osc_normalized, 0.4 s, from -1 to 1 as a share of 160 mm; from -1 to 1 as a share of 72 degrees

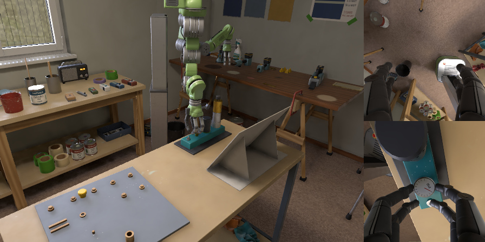R 82 -493 90, 0 0 -100, 47 -88 0, 39, tips 18 -27 147, 18 28 147, -18 20 145, -18 -19 145. L 415 456 233, 0 0 -100, 0 -100 0, 126, tips 18 74 147, 18 -74 147, -18 -74 147, -18 74 147. Base. Camera -43 -1734 751, 4 90 -44, 100 -4 2

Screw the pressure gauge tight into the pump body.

[-0.003, 0.074, 0.000, 0.000, -0.002, -0.526, 0.62, -0.001, 0.015, -0.004, 0.000, -0.024, -0.012, 0.000, -0.022, -0.007, 0.000, 0.027, -0.008, 0.000, 0.002, -0.001, 0.000, 0.000, 0.000, -1.00, 0.000, 0.000, 0.000, 0.000, 0.000, 0.000, 0.000, 0.000, 0.000, 0.000, 0.000, 0.000, 0.000, 0.000, 0.000]
